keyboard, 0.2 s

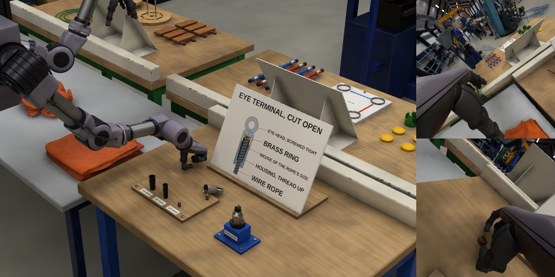R -62 1333 2056, 0 100 0, 59 0 80, 19, tips 15 23 108, 23 70 109, 5 44 74, -11 40 67, -27 37 60. L -316 851 2294, 0 100 0, -73 0 -69, 96, tips 15 12 123, 26 -105 124, 5 -106 125, -16 -106 122, -40 -102 103. Base. Camera 1338, 0 51 86, 100 0 0

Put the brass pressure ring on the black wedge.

R> d2 f3 s1 x1
